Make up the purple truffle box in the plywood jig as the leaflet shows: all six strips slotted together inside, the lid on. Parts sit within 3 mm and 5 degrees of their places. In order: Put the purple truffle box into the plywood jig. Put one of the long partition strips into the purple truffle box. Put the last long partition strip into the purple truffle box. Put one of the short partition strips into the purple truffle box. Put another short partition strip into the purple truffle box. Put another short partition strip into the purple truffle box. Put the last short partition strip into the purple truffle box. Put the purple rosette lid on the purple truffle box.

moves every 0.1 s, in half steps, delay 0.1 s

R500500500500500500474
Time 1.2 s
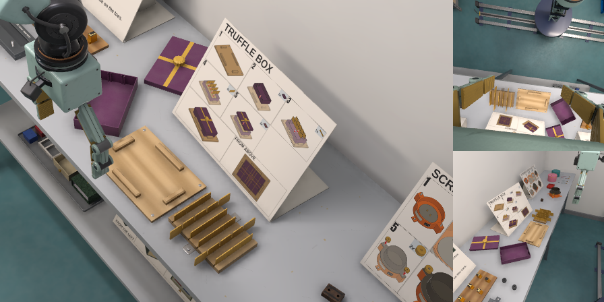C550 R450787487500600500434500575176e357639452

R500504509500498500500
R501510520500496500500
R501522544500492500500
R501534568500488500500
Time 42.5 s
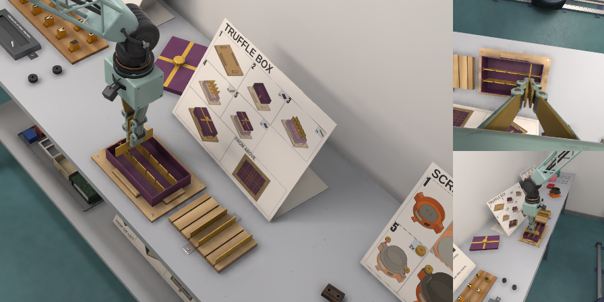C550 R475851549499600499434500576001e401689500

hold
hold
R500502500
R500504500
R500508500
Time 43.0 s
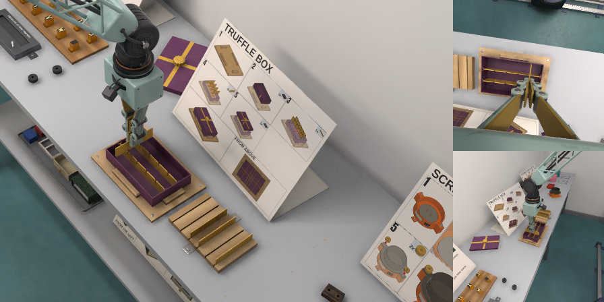C550 R474851549499600500435500576001e401689500

R500512500
R500512500
R500512500
R500512500
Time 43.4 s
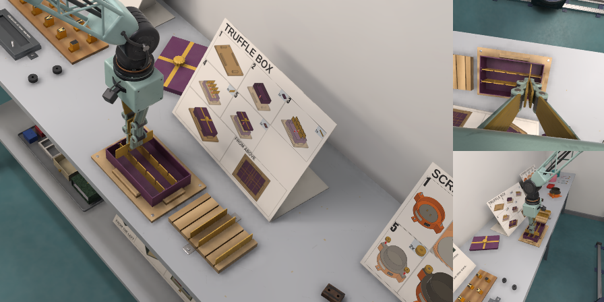C550 R475854549499600499435500576001e402691501

R500512500
R500512500
R500510500
R500512500
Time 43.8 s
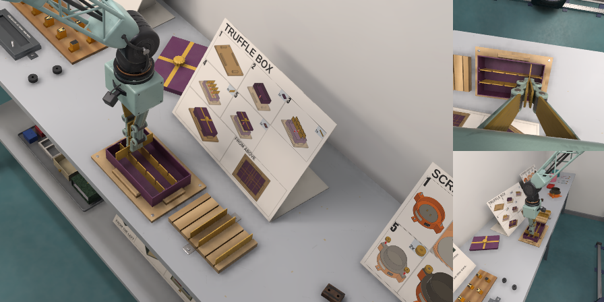C550 R475856549499600499435500576001e403692501

R500512500
R500512500
R500512500
R500516500
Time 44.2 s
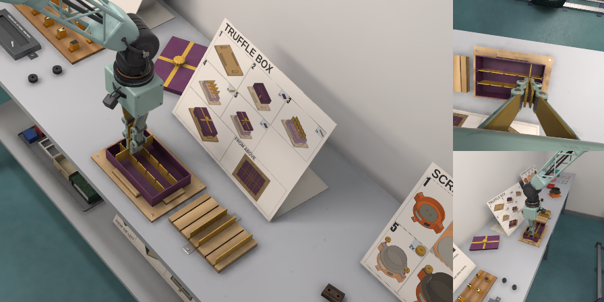C550 R474858549499600499435500576001e403693502

R500496500
hold
hold
hold
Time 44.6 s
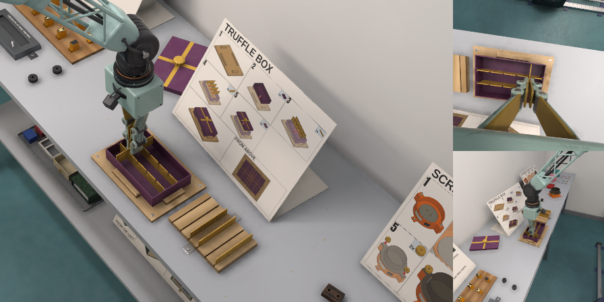C550 R474857549500600500435500576001e403692502

hold
hold
hold
hold
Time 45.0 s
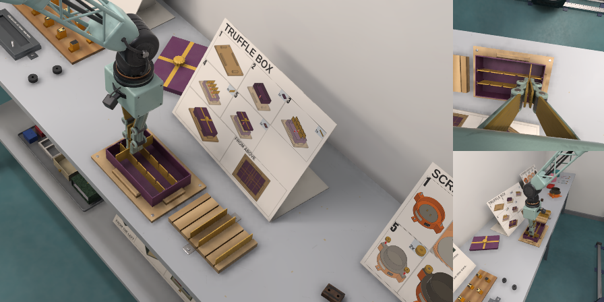C550 R474858549499600499435500576001e403693502

R502496499
R502494499
R500494500
R500496500
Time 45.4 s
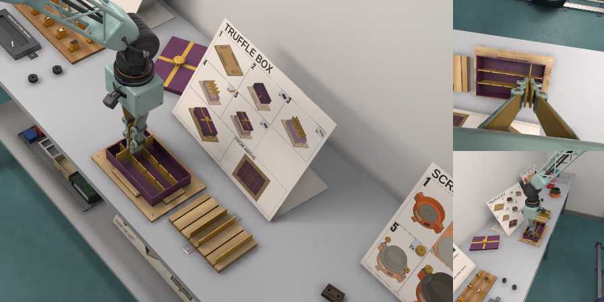C550 R475857549499600500435500576001e403692501

R500500500
R500504500
R500510500
R500512500
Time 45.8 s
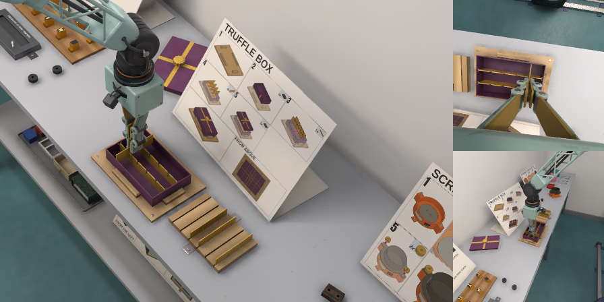C550 R475858549499600499435500576001e403693502

R500512500
R500512500
R500512500
R500510500
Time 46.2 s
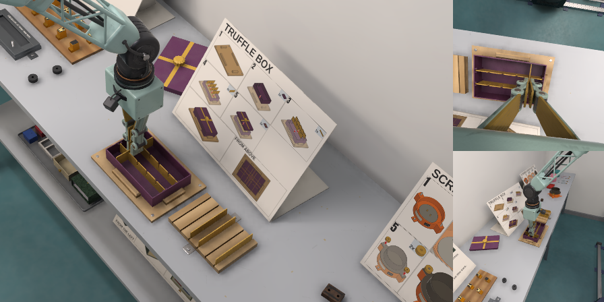C550 R475860549499600499435500576001e404694502

R500508500
hold
hold
hold
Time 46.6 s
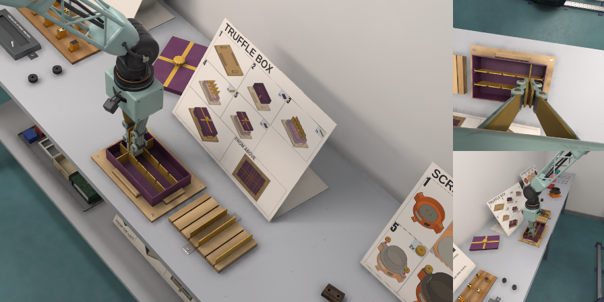C550 R475861549500600500435500576001e404694502

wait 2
R500502500500502500510
R500502500500502500508
R500500500500500500500
R500500500
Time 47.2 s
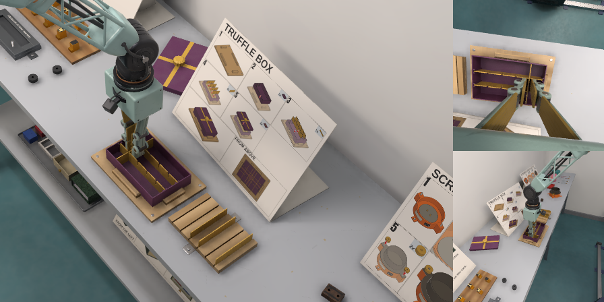C550 R475861549500600500435500576014e404694502

R500494500
R500480500
R503464496
R508454489
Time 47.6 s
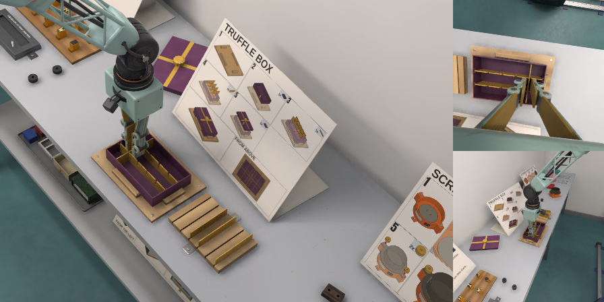C550 R475858549500600500435500576014e403692501

R521462479
R537480460
R555498443
R568506428
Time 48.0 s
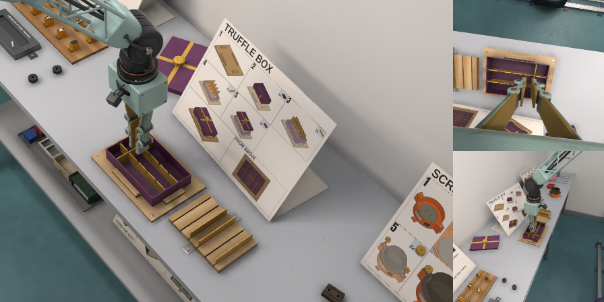C550 R480852543500600500435500576014e405690495

R573506421
R577508419
R577506419
R577506419
